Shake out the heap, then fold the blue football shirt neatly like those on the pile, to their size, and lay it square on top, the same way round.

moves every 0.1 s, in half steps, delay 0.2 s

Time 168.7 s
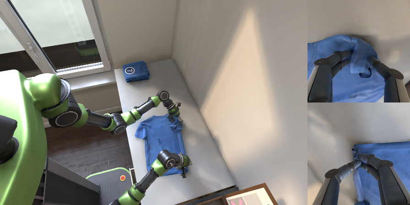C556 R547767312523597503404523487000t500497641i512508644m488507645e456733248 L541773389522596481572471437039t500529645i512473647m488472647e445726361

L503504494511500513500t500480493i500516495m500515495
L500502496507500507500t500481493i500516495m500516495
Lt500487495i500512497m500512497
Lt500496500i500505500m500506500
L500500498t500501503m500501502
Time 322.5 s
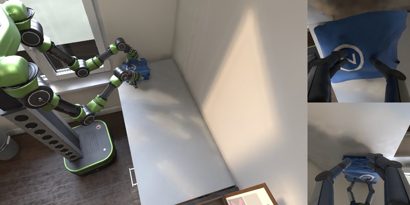C556 R467748462504591540404514478036t500473646i512526647m488526647e392733379 L458754512502600504600498508050t500534646i512467647m488467646e365728475

L500512498
L500512500
L498512500
R498498500 L498514500
L498514498
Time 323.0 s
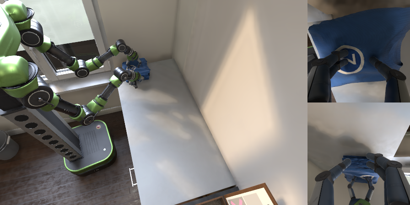C556 R467748462504591540404514478036t500473646i512526647m488526647e392733379 L458757512502600504600498508050t500534646i512467647m488467646e364728475

L498514498
L498516498
L498498500
Lm500499501
hold
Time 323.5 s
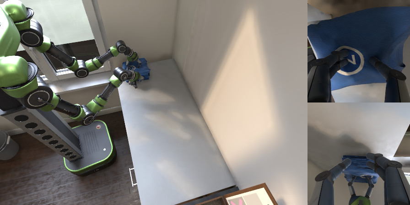C556 R467748462504591540404515478036t500473646i512526647m488526647e392732379 L458759512502600504600498508049t500534646i512467646m488468646e364728475

hold
L498500498
Lt500501500
hold
hold
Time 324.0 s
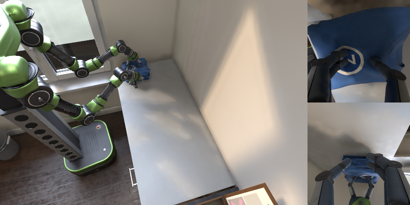C556 R467748462504591540404514478036t500473646i512526647m488526647e392732379 L458758512502600504600498508050t500534646i512467647m488467647e364728475

L498488500
Rt500498500i500502500m500502500 L498470500
R501498494502500500500t500497500i500503500m500503500 L498454498
R501496488504500502500t500499500i500501500m500502500 L497446494t500502500i500498500m500497500
R502494482506500503500t500496500i500504500m500505500 L497442488502500500500i500497500
R504494480506498503500t500499500i500502500m500502500 L495440484506500499500t500502500i500498500
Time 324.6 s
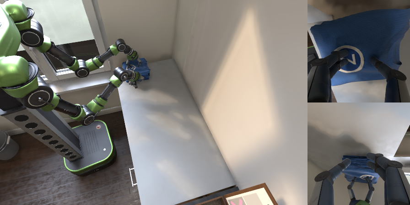C556 R467748462504591540404514478039t500471646i512527647m488527647e392733379 L458755512502600504600498508051t500535646i512467647m488467647e364728475

R504494478506498503500t500494500i500506500m500506500 L494436479510500499500t500504500i500496500m500496500
R504494478506498503500t500498500i500502500m500501500 L492434475510502499500t500502500i500498500m500498500
R504496480506500505500t500493500i500507500m500506500 L492432471510502499500t500506500i500494500m500494500
R504496480506500505500t500498500i500502500m500502500 L492432471510502499500t500502500i500497500m500498500
R504496480506498505500t500493500i500507500m500507500 L492432473510500499500t500507500i500493500m500493500
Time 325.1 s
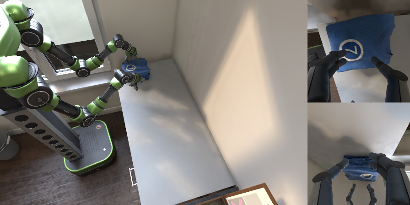C556 R468747458502590545403513477048t500467646i512532647m488532647e391733375 L457740508503600509600496508058t500538646i512463647m488463647e367727474

R504496480506498503500t500498500i500502500m500502500 L492434473510500501500t500502500i500498500m500498500
R504494480506498503500t500493500i500507500m500508500 L492434473510500501500t500507500i500493500m500493500
R504494480508500503500t500498500i500502500m500502500 L492434471510502499500t500503500i500497500m500497500
R504494480506500503500t500493500i500508500m500508500 L492432471510502499500t500507500i500493500m500493500
R504496480506500503500 L492434473510502499500
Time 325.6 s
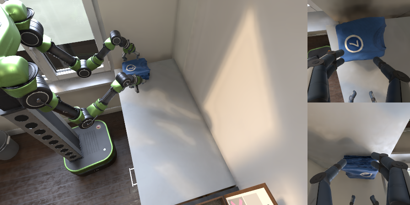C556 R470746454499588548403511477063t500459646i512539647m488539647e391734373 L456726503503598517600495507073t500546646i512456647m488456647e372725472

R503496486 L494450479508500501500t500504500
R501498492t500498499
R498498498502500500500 L498492496502500500500
L498498500
R498498500
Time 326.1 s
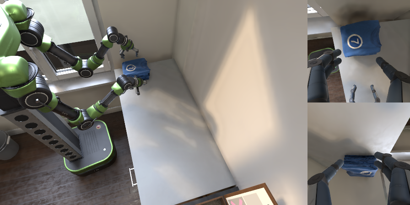C556 R471745451498586551403511477074t500454646i512545647m488545647e391734372 L455716499504597523600495506083t500551646i512450647m488450647e375723470

hold
hold
hold
hold
hold
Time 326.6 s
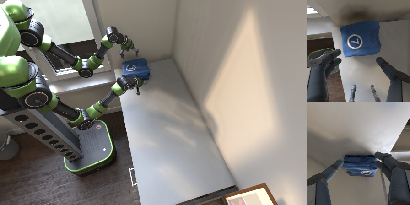C556 R470745451498586552403511477075t500454645i512546647m488545647e391734372 L455716499504597523600494505084t500551646i512450647m488450647e375723470

hold
hold
hold
hold
hold
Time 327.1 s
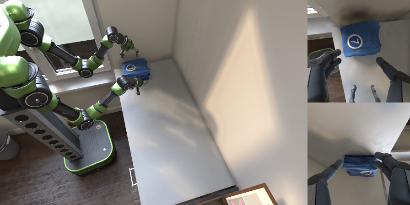C556 R471745451497586552403511477075t500454645i512546647m488545647e391734372 L455716499504597523600494505084t500551646i512450647m488450647e375723470

done
